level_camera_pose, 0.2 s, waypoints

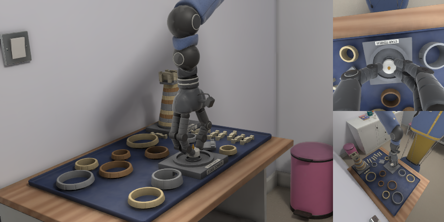R 49 447 1203, 3 100 -1, -73 2 -68, 27, tips 0 -26 177, 15 23 178, -15 24 178. Base. Camera 515, -2 27 96, 100 7 0
R512612551503600499427502432027t500500500i500500500m500500500 B500500500

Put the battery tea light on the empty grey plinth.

R512615551505600499427503432012t500506498i500495499m500496499 B501500500
